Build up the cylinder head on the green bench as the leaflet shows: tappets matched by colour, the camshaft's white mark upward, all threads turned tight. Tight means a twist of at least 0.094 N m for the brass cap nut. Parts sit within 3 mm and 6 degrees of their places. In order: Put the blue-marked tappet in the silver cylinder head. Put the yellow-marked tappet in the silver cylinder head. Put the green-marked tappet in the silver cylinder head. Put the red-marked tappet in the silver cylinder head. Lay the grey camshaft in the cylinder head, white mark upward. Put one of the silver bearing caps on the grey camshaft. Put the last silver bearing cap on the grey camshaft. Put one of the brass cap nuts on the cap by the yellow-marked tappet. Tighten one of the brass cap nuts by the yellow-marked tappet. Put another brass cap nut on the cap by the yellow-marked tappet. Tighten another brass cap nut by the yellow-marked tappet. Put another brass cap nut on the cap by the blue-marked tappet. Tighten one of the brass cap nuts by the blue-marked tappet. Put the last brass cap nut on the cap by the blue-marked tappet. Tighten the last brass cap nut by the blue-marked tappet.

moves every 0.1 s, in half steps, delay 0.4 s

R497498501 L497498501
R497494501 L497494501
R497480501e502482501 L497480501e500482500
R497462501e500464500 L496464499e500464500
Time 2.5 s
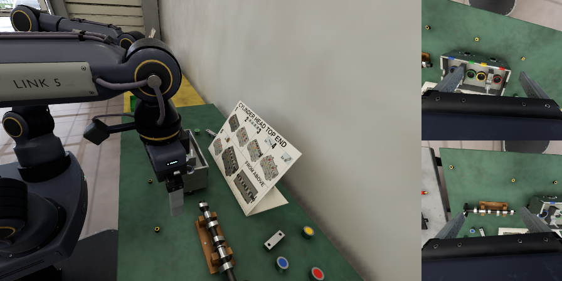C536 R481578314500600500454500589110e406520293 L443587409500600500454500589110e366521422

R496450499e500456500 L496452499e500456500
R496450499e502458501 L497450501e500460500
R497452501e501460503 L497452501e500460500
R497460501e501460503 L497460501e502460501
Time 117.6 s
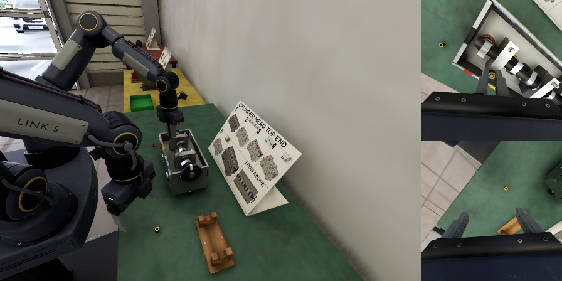C536 R460610322500600500538500593093e412504280 L464619421500600500566500425012e398525447

L498496499498502499511
hold
hold
hold
L496500501500480500500
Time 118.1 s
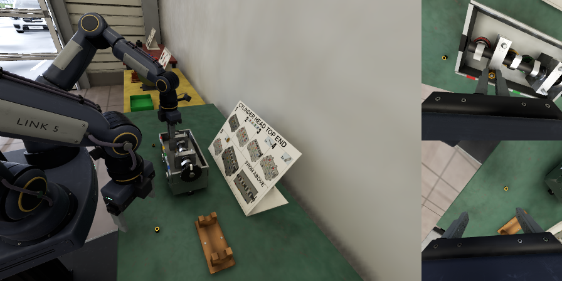C536 R460610322500600500538500593093e412504280 L464619421500600500559500419012e398526447

L496500501500442500500
L498500499500416500500
L498498499500408500500
L497484501500426500504
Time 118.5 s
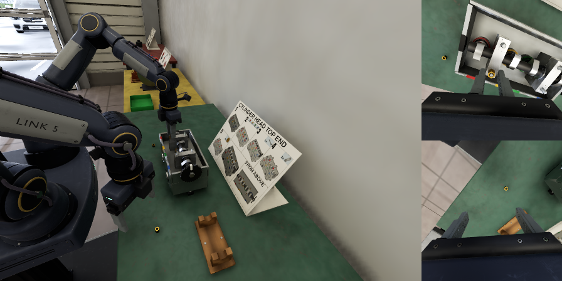C536 R460610322500600500538500593093e412504280 L464618421500600500559500420023e398525447

L495464503500460500500
L483456513500478500500
L463460534500474500500
L445476551500466500500
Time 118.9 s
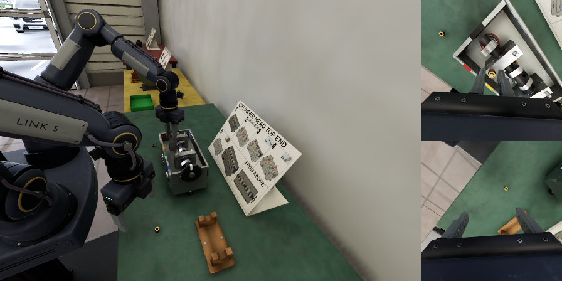C536 R460610322500600500538500593093e412504280 L464618421500600500595500468023e398522443

L433490562500464500500
L432504564500464500500
L438514560500464500500
L442524554500464500500
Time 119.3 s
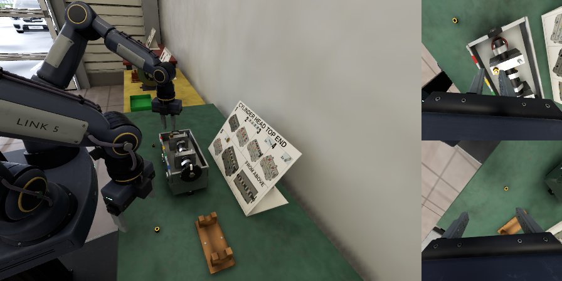C536 R460610322500600500538500593093e412504280 L459610426500600500600500491027e388516443

L448532548500464500500
L455542540499464502500
L463550534499464502500
L470560528502464501500
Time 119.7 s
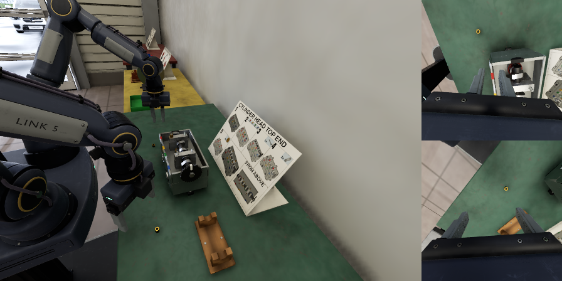C536 R460610322500600500538500593093e412504280 L445612440501600500598499519027e377512445

L474568521502464501500
L482574515500464500500
L488584511500464500500
L494578506501470498500
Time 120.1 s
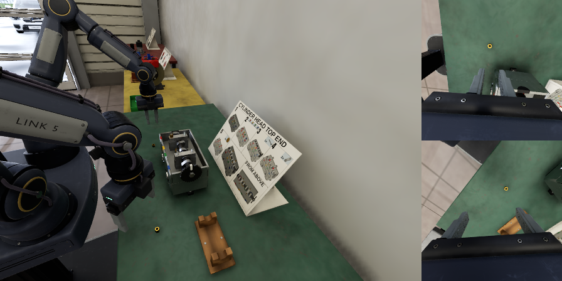C536 R460610322500600500538500593093e412504280 L436622449500600499589500546027e376514447

L496564501501476498500
L496538499500486500500
L499514497500494500500
hold
